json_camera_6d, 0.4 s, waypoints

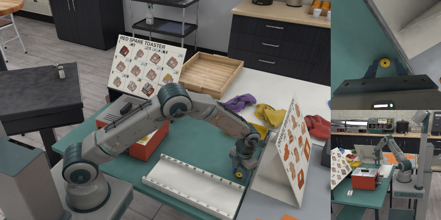R 314 276 1160, 0 81 58, 51 50 -70, 47. Base. Camera 913, 0 -82 -58
{"arm": {"position": [0.314, 0.276, 1.160], "rotation": [0.860, -0.296, 0.415, 0.510, 0.500, -0.700], "gripper": 0.047}, "base": [0.000, 0.000, 0.000]}

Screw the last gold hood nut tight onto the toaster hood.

{"arm": {"position": [0.314, 0.278, 1.162], "rotation": [0.861, -0.295, 0.414, 0.509, 0.501, -0.700], "gripper": 0.016}, "base": [0.000, 0.000, 0.000]}
